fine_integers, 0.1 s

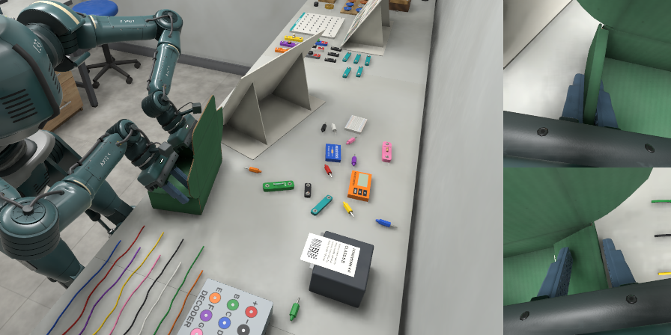R 477 -32 868, 64 1 -77, 1 -100 0, 38. L 463 167 823, 62 2 -78, 1 -100 -1, 9. Base. Camera 780 -634 1558, -16 72 -68, 98 22 0
47726,-3167,86827,-29524,-158,-10686,3797,46253,16713,82277,-29535,-159,-10254,909,0,0,0

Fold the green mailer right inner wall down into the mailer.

47732,-3865,83863,-29695,-162,-10248,3800,46235,16575,81958,-29440,51,-10676,658,9,0,2
